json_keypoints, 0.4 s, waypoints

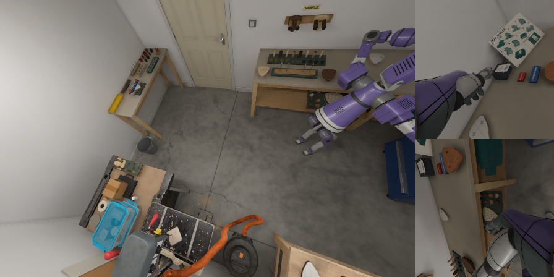R 389 -219 330, -18 98 8, 37 14 -92, 96, tips 15 -12 123, 21 106 124, 4 106 125, -13 107 122. L 569 176 384, 15 8 -99, -96 -24 -16, 0, tips 64 -96 80, 23 -81 105, 4 -84 111, -13 -79 106. Base. Camera -1166 -368 1553, -6 43 -90, 92 -33 -21
{"right": {"points": [411.2, -336.5, 321.0, 368.2, -227.1, 383.8, 410.7, -210.6, 277.2], "thumb": [15.0, -12.1, 123.1], "index": [21.1, 105.7, 124.2], "middle": [3.9, 106.3, 125.3], "ring": [-12.5, 106.7, 121.6]}, "left": {"points": [551.3, 166.1, 502.2, 559.4, 173.2, 382.2, 578.6, 178.0, 385.5], "thumb": [63.9, -95.8, 79.9], "index": [23.1, -80.7, 105.1], "middle": [4.5, -83.9, 111.1], "ring": [-13.3, -78.8, 106.2]}, "base": [0.0, 0.0, 0.000]}

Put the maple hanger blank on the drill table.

{"right": {"points": [385.4, -298.3, 234.5, 400.5, -217.1, 339.1, 391.3, -165.1, 235.8], "thumb": [14.9, -12.0, 123.1]}, "left": {"points": [574.8, 210.6, 453.0, 588.6, 221.4, 333.9, 607.0, 227.8, 338.3], "thumb": [64.2, -96.2, 79.3], "index": [23.0, -80.7, 105.0], "middle": [4.4, -83.7, 111.0], "ring": [-13.3, -78.6, 106.2]}}
